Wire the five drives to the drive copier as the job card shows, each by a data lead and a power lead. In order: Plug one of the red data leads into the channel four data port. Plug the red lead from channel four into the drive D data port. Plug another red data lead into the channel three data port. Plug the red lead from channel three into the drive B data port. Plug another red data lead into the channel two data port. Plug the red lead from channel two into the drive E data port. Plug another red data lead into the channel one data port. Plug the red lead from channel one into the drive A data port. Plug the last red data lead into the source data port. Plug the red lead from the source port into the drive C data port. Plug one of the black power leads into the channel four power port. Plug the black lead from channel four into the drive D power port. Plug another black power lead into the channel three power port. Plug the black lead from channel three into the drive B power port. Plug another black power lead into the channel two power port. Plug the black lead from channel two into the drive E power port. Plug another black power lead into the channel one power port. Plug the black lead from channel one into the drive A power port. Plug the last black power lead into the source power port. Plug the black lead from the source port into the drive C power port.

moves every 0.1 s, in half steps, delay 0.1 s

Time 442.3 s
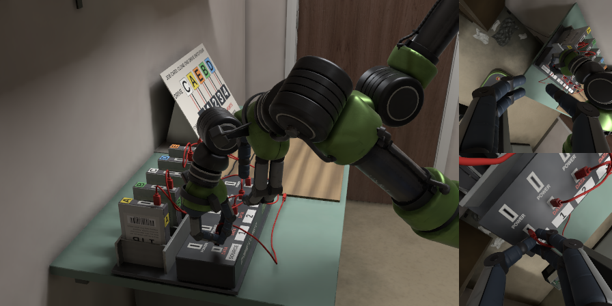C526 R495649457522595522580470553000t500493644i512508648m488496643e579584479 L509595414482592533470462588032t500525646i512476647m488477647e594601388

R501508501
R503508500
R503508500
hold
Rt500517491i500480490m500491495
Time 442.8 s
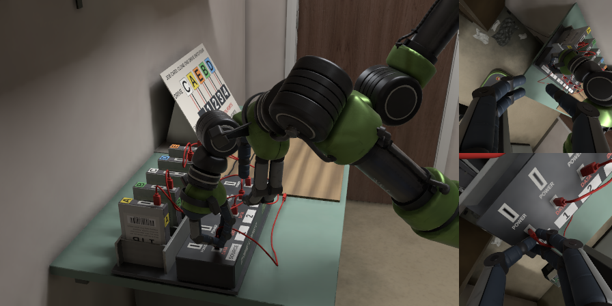C526 R495651457522596519579471553000t500493644i512508648m488496643e579583480 L509595414482592533471462588032t500525646i512476647m488477647e594601388

R503502503t500521488i500477488m500488493
Rt500524485i500474486m500485491
Rt500527482i500471483m500483489
Rt500529479i500468481m500481487
Rt500532476i500465478m500479485
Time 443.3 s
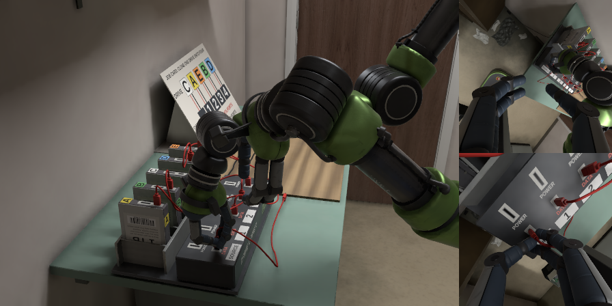C526 R494651457522596519579471553000t500494643i512508648m488495643e579583480 L509596414482592533470462588032t500525646i512476647m488477647e594601388

hold
R504502501
R504504501
R504508501
R504512501
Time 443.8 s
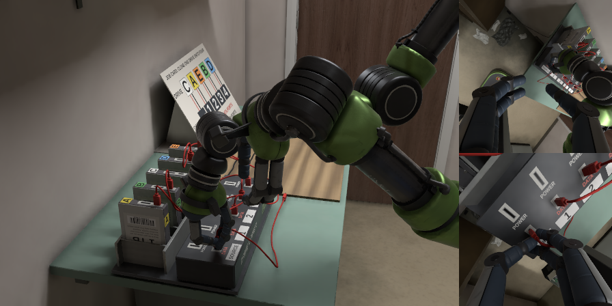C526 R494651457522596519579471553000t500495642i512508648m488493642e579583480 L509595414482592533470462588032t500525646i512476647m488477647e594601388

R506514503
R506516503
R504518504
R504520504
R504522504
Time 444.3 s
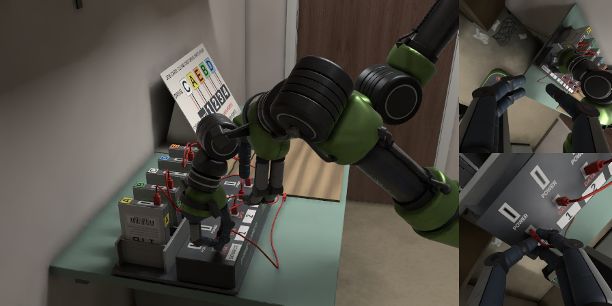C526 R494652457522596519579471553000t500496641i512509648m488492641e578583480 L509595414481592534471462588032t500525646i512476647m488477647e594601388

R507522504
Rt500529479m500483488
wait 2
R509510506
R509504506
R509498506
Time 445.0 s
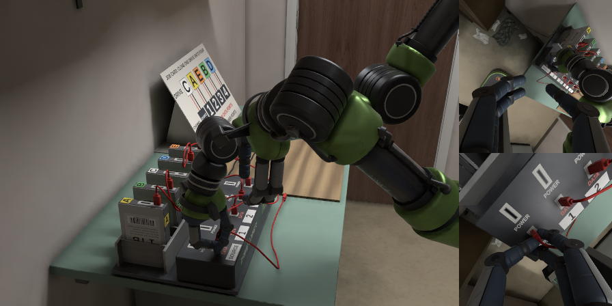C526 R494654456522596519579471553000t500497641i512510648m488491640e578583479 L509595414481592534471462588032t500525646i512476647m488477647e594601388

R507494504
R507492504
hold
hold
hold
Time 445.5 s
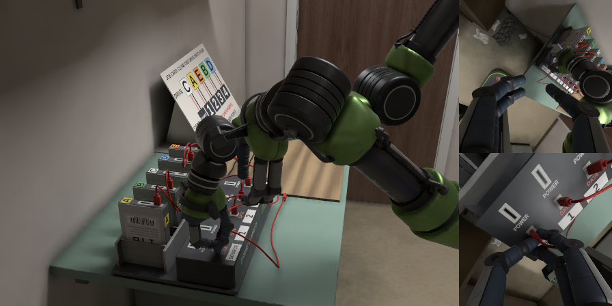C526 R494653457522596519579471554000t500496641i512509648m488490640e579583480 L508596414482592533470462588032t500525646i512476647m488477647e594601388

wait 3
L506498503
hold
hold
R506496503t500525482i500469481m500489491
R506498503t500505495i500489492m500509501
Rt500480503i500514498m500531505
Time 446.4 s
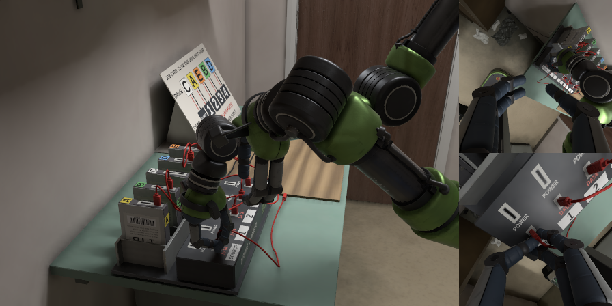C526 R494653457522596519579471554000t500495641i512509648m488493641e579584480 L509595414482592534470462588032t500525646i512476647m488477647e594601388

Rt500471504i500524499m500536506
Ri500526500
R501496501i500515500m500521502
R501488501t500491501i500505500
R501478501t500492501m500506500
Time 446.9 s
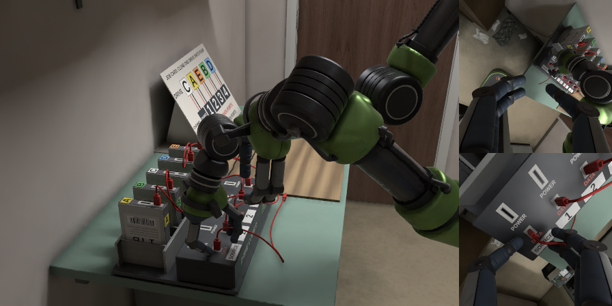C526 R495653457522596519579471553044t500470644i512534646m488529646e579583480 L509595414481592533471462588032t500525646i512476647m488477647e594601388

R501468501t500493501i500499500
R501458501t500499500
R503430500t500502500
R504402501
R503374500
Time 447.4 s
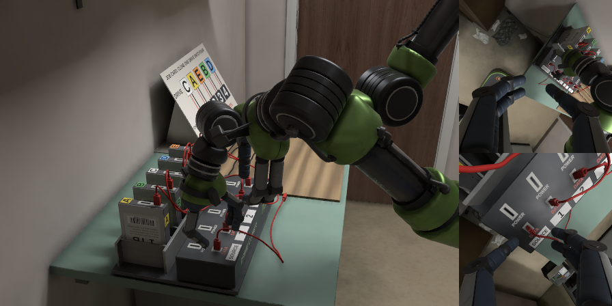C526 R495644457522596519579471553051t500465645i512533646m488533646e580584480 L509595414482592533470462588032t500525646i512476647m488477647e594601388

R503362503
R504356507
R510358518499504499500
R525370544493508499500
R541394570489512497500
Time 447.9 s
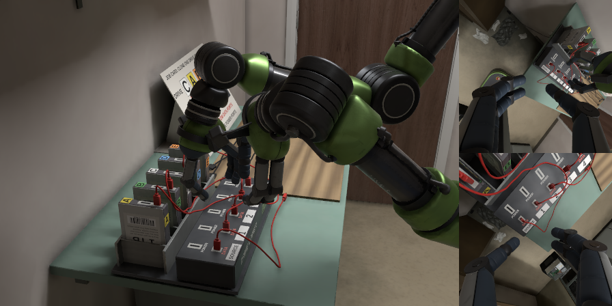C526 R495617458522596518580472553050t500466645i512533646m488533646e578583480 L509595414482592534470462588032t500525646i512476647m488477647e594601388

R554436597486516495500
R562480617484518490500
R565518625486516489500
R567542624487514490500
R565556619489512492500
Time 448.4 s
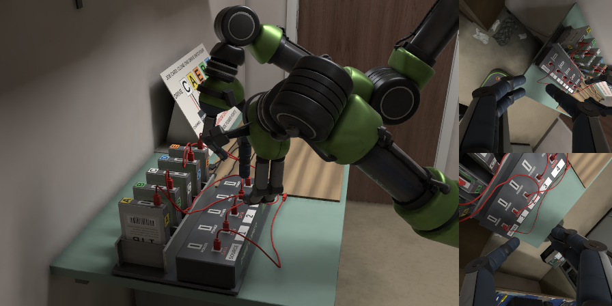C526 R506608478527596506584474547050t500466645i512533646m488533646e582587489 L509595415482592534471462588032t500525646i512476647m488477647e594601388

R565564616490512496500
R565568614492510500500
R567570612493510502500
R567570612496512504500
R567572612497512506500
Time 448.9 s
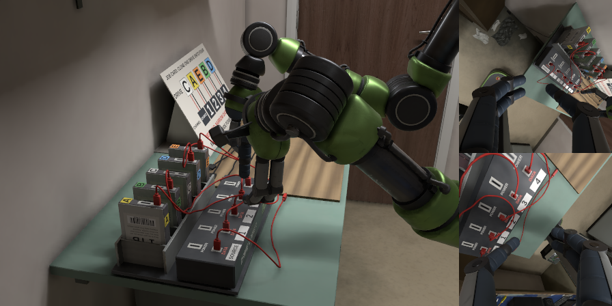C526 R519622501528596497587475542050t500466645i512533646m488533646e597594499 L509595415482592534471462588032t500525646i512476647m488477647e594601388

R565572611500514511500
R567572609502514513500
R567572609504516515500
R565570611509518517500
R562570611513520521500
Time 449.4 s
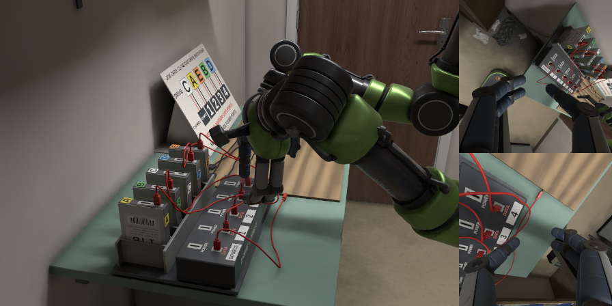C526 R532637524520598494593483533050t500466645i512533646m488533646e613599502 L509595415482592533471462588032t500525646i512476647m488477647e594601388

R559570608516522521500
R554564600517522522500
R548554586517520520500
R533536558513514513500
hold
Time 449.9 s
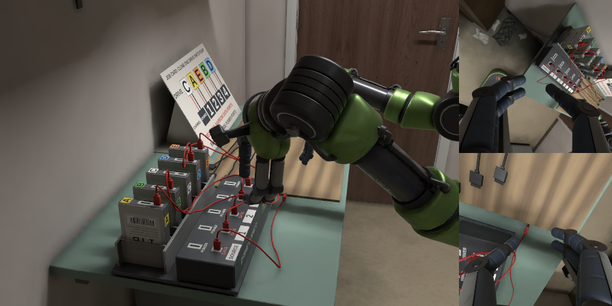C526 R542650544506600502598494518050t500466645i512533646m488533646e626601499 L509595415482592533471462588032t500525646i512476647m488477647e594601388

hold
hold
R501500499501500501500
hold
hold
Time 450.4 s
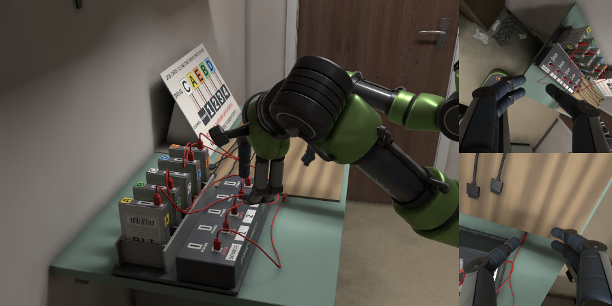C526 R543651547504600504599495516050t500466645i512533646m488533646e629601497 L509595415482592533471462588032t500525646i512476647m488477647e594601388

hold
hold
hold
L500500497
hold
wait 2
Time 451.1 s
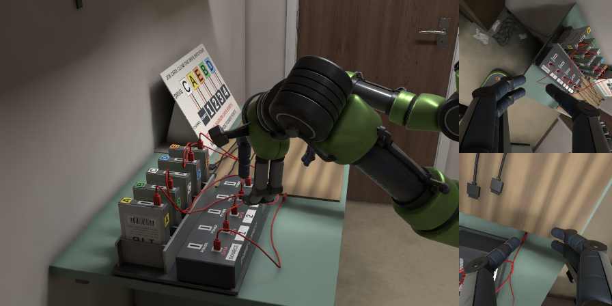C526 R543651547504600504599495516050t500466645i512533646m488533646e629601497 L509596414482592533471462588032t500525646i512476647m488477647e594601388

hold
Rt500517500i500488500m500485500
hold
hold
hold
hold
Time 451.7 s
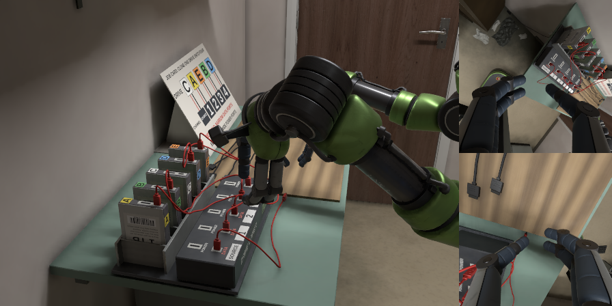C526 R543651547504600504599495516021t500482645i512522646m488519646e629601497 L509596414482592533471462588032t500525646i512476647m488477647e594601388

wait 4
R488520483508498497500
R476540468517494497500
R465558452524492495500
R464562451524490495500
R474558464518492496500
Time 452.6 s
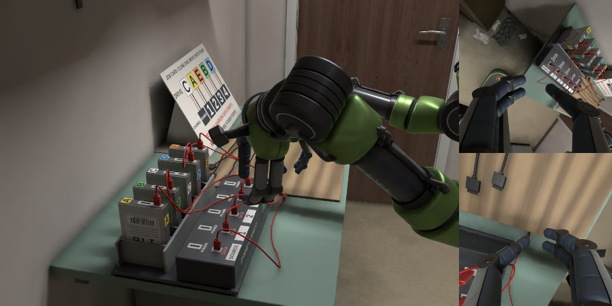C526 R540656543506599511598492517020t500483645i512521646m488518646e629601497 L509595414481592533470462588032t500525646i512476647m488477647e594601388

R486550480
R497544494
R503542494
R506544491t500495501
R506542489t500493502
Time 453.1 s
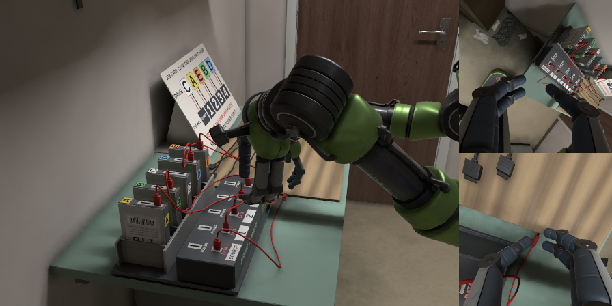C526 R536665540506598519598491519017t500485645i512521646m488518646e628601497 L509595415481592533471462588032t500525646i512476647m488477647e594601388

R505534486t500491502
Rt500491501
R500506483t500493501
Rt500496500
Rt500499499
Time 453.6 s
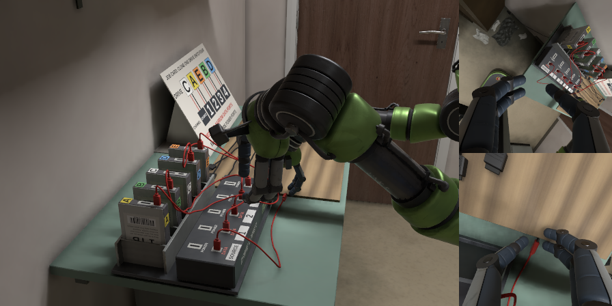C526 R537670541505598517598492518022t500480646i512521646m488518646e628601497 L509595415481593533471463588032t500525646i512476647m488477647e594601388

Rt500501498
Rt500503498
Rt500502499 L498500493
Rt500499500 L498500490
Rt500495502 L497502489
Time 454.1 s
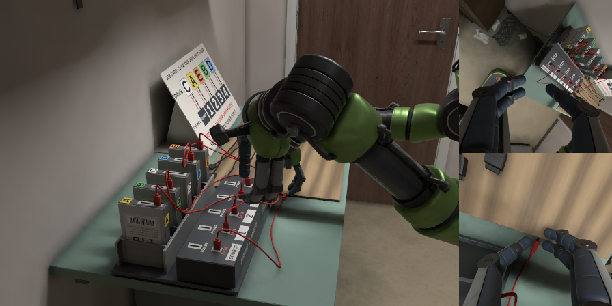C526 R537670541505599516598492517016t500486644i512521646m488518646e628601497 L509595415481592533471463588032t500525646i512476647m488477647e594601388

Rt500491504
Rt500488504
Rt500488503
hold
Rt500495499
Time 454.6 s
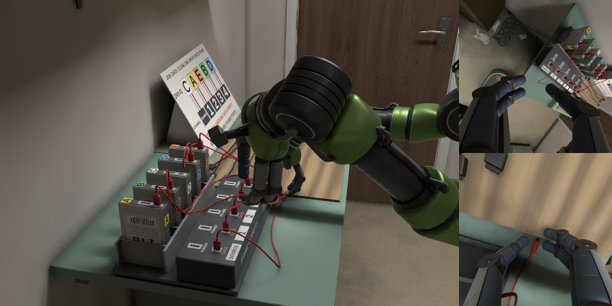C526 R537670541505599516598492517024t500478648i512521646m488518646e628601497 L509596414481592533471463588032t500525646i512476647m488477647e594601388

Rt500501497m500495500
Rt500516496m500488499
Rt500526493
Rt500523494m500493499
Rt500515495m500495499
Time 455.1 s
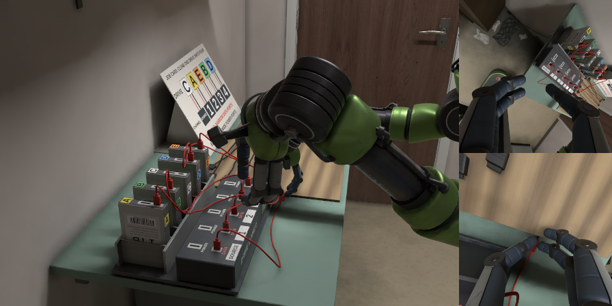C526 R536670540506598517598491518000t500499642i512521646m488512647e627601497 L508596414481592533470463588032t500525646i512476647m488477647e594601388

Rm500489497
Rm500483494 L504498496
hold
hold
hold
hold
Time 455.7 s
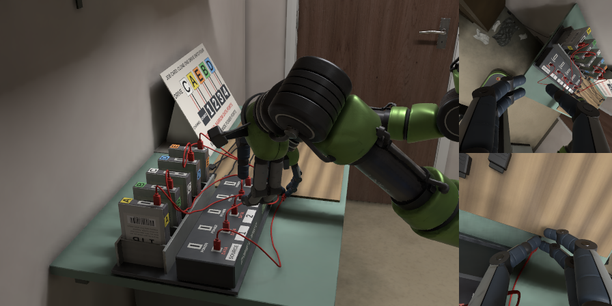C526 R536670540507598517598490518000t500500643i512521646m488512648e627601497 L508596414481592533471463588032t500525646i512476647m488477647e594601388

R507502482
R505498477
R507494473
R507490473
R513490490507490498500
R519490510510486498500
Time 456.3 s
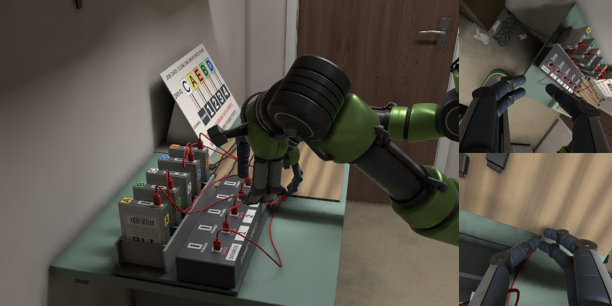C526 R536670540507598517598490517000t500499644i512521646m488511647e628601497 L508596415482593533471463588032t500525646i512476647m488477647e594601388

R526492531510482498500
R529494548510484498500t500510495
R531498560507486498500t500515493m500488495
R529502565506488497500t500518492m500491497
R523508553503490497500t500520491m500493498
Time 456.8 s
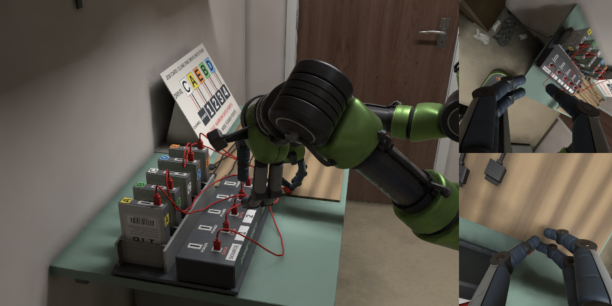C526 R541668548507597522596487527000t500500645i512521646m488507646e628601497 L508596413482592534470462588032t500525646i512476647m488477647e594601388

R519512538t500520490
R512510520t500518490m500489495
hold
Rt500510494
hold
